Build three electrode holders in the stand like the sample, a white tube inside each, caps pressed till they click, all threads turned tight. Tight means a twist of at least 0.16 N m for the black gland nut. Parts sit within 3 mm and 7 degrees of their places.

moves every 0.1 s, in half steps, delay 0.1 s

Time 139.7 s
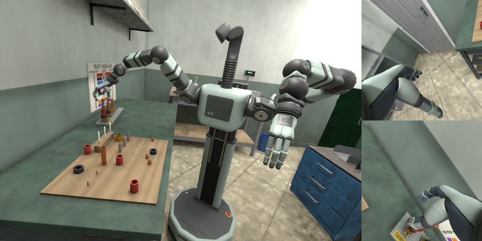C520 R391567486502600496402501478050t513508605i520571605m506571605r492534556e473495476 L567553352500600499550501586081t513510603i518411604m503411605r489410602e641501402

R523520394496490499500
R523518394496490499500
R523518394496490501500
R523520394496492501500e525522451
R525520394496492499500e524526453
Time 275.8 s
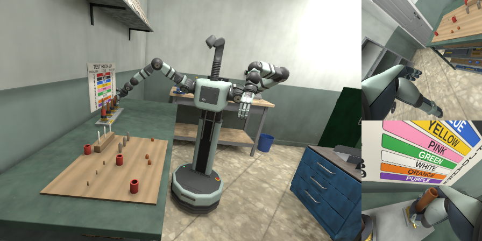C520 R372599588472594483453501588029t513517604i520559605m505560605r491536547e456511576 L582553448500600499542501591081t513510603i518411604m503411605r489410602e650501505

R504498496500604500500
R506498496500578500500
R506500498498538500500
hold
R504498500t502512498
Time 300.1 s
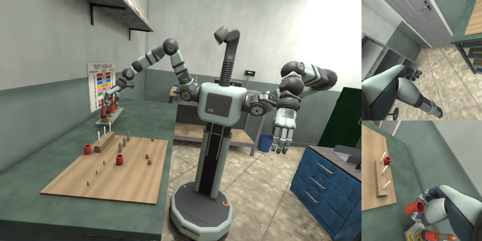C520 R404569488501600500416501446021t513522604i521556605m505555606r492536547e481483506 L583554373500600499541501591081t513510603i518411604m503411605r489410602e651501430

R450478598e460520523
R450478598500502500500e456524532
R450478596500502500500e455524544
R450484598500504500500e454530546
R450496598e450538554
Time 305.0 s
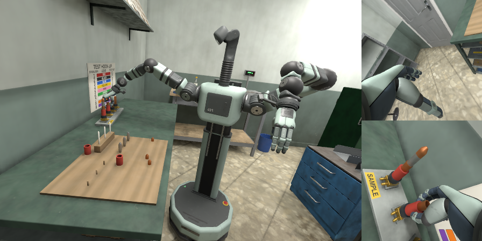C520 R377590538497600503413499451022t513521604i520557605m505555606r492536547e452511528 L582553373500600499541501591081t513510603i518411604m503411605r489410602e651501430

Rm499501500
R502498502t500499500i500501500
R502494502i500501500m500501500
R502486502t500497500i500503500m500503500
R504476500t500494500i500507500m500508500r500499502
R504450500t500493500i500508500m501510500r500499504
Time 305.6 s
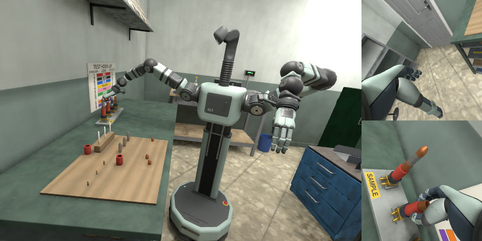C520 R377588538497600503413498450030t513517605i520561605m504560606r492536548e453510528 L582553373500600499541501591081t513510603i518411604m503411605r489410602e650501430

R508428495m501507499r500499504
R520416470r500499505
R534420443r500499504
R540422427r500499503
R544432420500500498500r500499502
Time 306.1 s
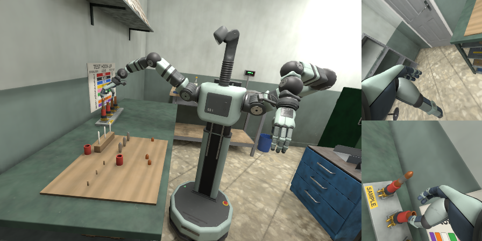C520 R382568528496600503413498451042t513512605i520566605m505567605r492534554e462497519 L582553373500600499541501591081t513510603i518411604m503411605r489410602e651501430

R547458412
R551486406
R551508406
R550520404498500498500e541498414
R552526402
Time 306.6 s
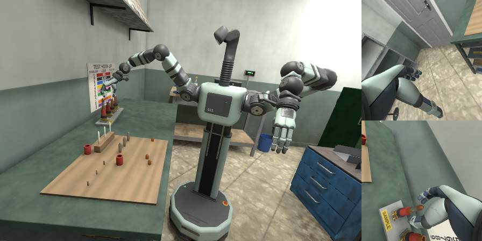C520 R394565506497600503413499451042t513512605i520567605m505567605r492534555e474490498 L582553373500600499541501591081t513510603i518411604m503411605r489410602e650501430

R550526404
R552524403
R550524404
R552524402498500498500
R550524404
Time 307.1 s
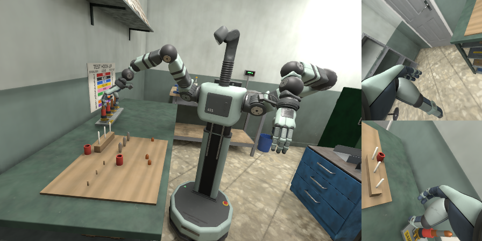C520 R408573477498600502413499451042t513512605i520567605m505567605r492534555e487492479 L583553373500600499541501591081t513510603i518411604m503411605r489410602e651501430

R551526406
R550526404
R550526404e556532447
R550524404498500498500e554534452
R550526404e551532460
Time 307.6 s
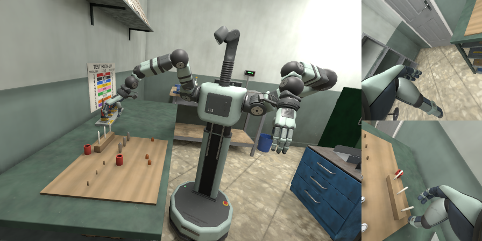C520 R421580451499600501413500451042t513512605i520567605m505567605r492534555e502499465 L583553373500600499541501591081t513510603i518411604m503411605r489410602e651501430

R548528404e540516479
R548530404e528502494
R549528406e514498499
R549528408498500498500e504500498
R549530406e494506496
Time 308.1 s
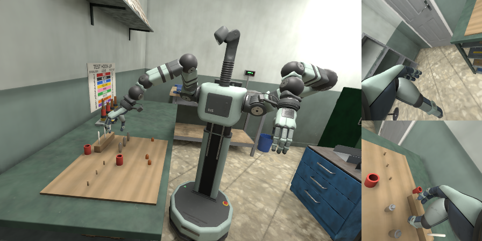C520 R434588426500600501413501451042t513512605i520567605m505567605r492534555e509500463 L583553373499600499541501591081t513510603i518411604m503411605r489410602e651501430

R549530406e487514493
R545530412e483520489
R535534435e479526486
R521536460e479526486
R509522483
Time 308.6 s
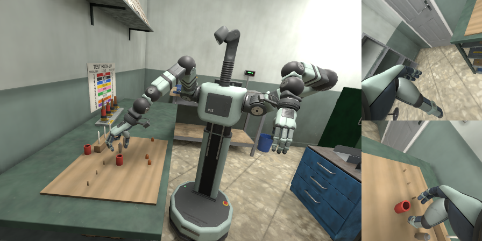C520 R445597405501600501413501451042t513512605i520567605m505567605r492534555e505505460 L583553372499600499541501591081t513510603i518411604m503411605r489410602e651501430

hold
R500500504
hold
hold
hold
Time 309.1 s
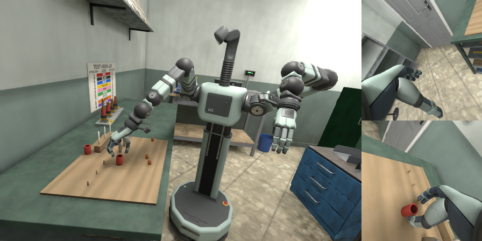C520 R445598405500600501413501451042t513512605i520567605m505567605r492534555e505506460 L583553373499600499541501591081t513510603i518411604m503411605r489410602e651501430

R498500502
R496500502
hold
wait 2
R500506502t500504500i500496500m500497500
R500514502t500505500i500495500m500495500
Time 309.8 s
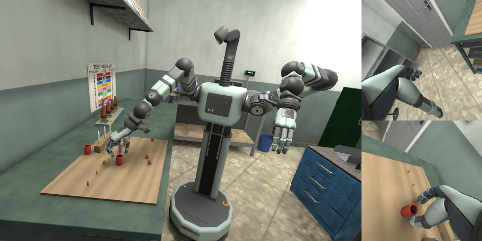C520 R445599405500600501413501451041t513513605i520566605m505566605r492534555e504506460 L583553373499600499541501591081t513510603i518411604m503411605r489410602e651500430

R500522502t500505500i500495500
R500524502t500505500i500495500m500496500
R500522504t500505500i500495500m500496500
R500514502t500504500i500495500m500496500
R500506502t500505500i500495500m500496500
